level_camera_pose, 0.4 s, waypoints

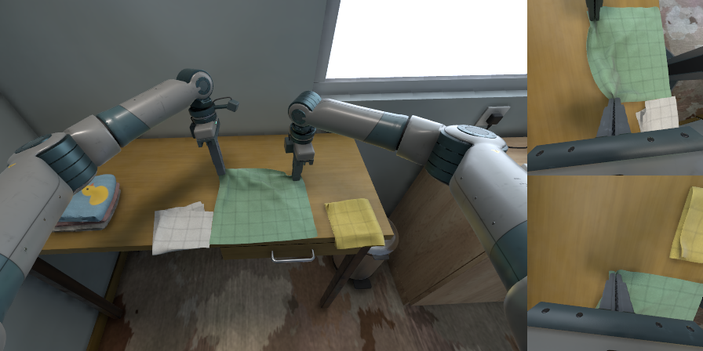R 106 635 551, 0 100 1, 12 1 -99, 2. L -129 580 527, 16 96 -23, 6 -24 -97, 2. Base. Head -3 49. Camera 1489, 0 75 66, 100 0 0
R526659388500600501512501401002 L468645382516596477506476403002 B500500500 E500500

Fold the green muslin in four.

R528652385495600496507496400005 L467644378515598485506484401000
